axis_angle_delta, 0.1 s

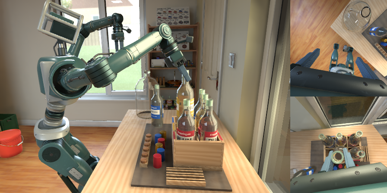R 501 -479 363, 47 -17 -87, -34 -94 0, 28. L 389 150 459, 0 0 -100, 0 -100 0, 110. Base. Camera 30 -1167 509, 36 89 -26, 92 -38 -3

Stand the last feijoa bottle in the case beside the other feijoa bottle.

right position: -0.2 0.2 -1.8; rotation: -0.44 0.90 0.05 0.3; gripper: 0.0
left position: -0.1 0.1 0.0; rotation: -0.66 -0.75 0.02 0.1
base: 0.0 0.0 0.0
